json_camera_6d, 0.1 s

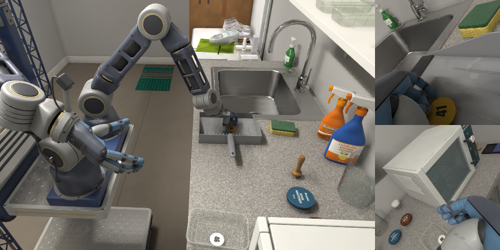R -115 35 547, 82 -4 58, 37 81 -46, 81, tips 13 -10 103, 18 89 104, 3 90 105, -11 90 102. L 189 17 1124, 27 87 41, -60 49 -63, 33, tips 13 -8 92, 13 -71 93, 5 -37 61, -8 -34 54. Camera 702, 0 -80 -61
{"right": {"position": [-0.115, 0.035, 0.547], "rotation": [0.447, -0.586, -0.676, 0.366, 0.809, -0.459], "gripper": 0.081, "thumb": [0.013, -0.010, 0.103], "index": [0.018, 0.089, 0.104], "middle": [0.003, 0.090, 0.105], "ring": [-0.011, 0.090, 0.102]}, "left": {"position": [0.189, 0.017, 1.124], "rotation": [0.751, 0.080, -0.655, -0.603, 0.487, -0.632], "gripper": 0.033, "thumb": [0.013, -0.008, 0.092], "index": [0.013, -0.071, 0.093], "middle": [0.005, -0.037, 0.061], "ring": [-0.008, -0.034, 0.054]}}

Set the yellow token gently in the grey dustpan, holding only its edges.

{"right": {"position": [-0.115, 0.035, 0.547], "rotation": [0.447, -0.586, -0.676, 0.367, 0.809, -0.460], "gripper": 0.081, "thumb": [0.013, -0.010, 0.103], "index": [0.018, 0.089, 0.104], "middle": [0.003, 0.090, 0.105], "ring": [-0.011, 0.090, 0.102]}, "left": {"position": [0.189, 0.017, 1.124], "rotation": [0.752, 0.080, -0.654, -0.602, 0.486, -0.633], "gripper": 0.034, "thumb": [0.013, -0.007, 0.092], "index": [0.013, -0.071, 0.093], "middle": [0.005, -0.037, 0.062], "ring": [-0.008, -0.034, 0.055]}}
